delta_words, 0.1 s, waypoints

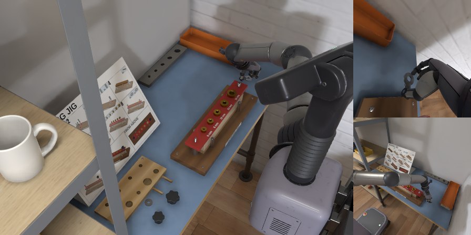R 295 1051 1165, 0 100 0, 91 0 42, 14, tips 14 20 91, 14 56 92, 5 38 54, -8 35 49. Base. Camera 1113, 0 74 67, 100 0 0

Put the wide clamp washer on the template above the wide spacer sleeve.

R left 40 up 50 near 60 cw 5 close 14t500502498i501495498m500500500r500500500 B500501500
